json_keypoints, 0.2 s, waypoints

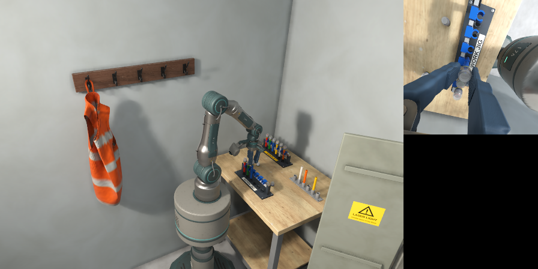R 358 95 159, 1 0 -100, -98 -18 -1, 23. Base. Camera -385 -1270 1218, 25 84 -49, 96 -29 0
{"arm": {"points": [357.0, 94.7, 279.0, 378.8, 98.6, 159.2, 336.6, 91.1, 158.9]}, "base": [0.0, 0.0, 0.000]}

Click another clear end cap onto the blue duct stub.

{"arm": {"points": [360.6, 95.4, 274.0, 368.7, 96.9, 153.9, 349.0, 93.4, 154.2]}, "base": [-0.2, 0.2, 0.000]}
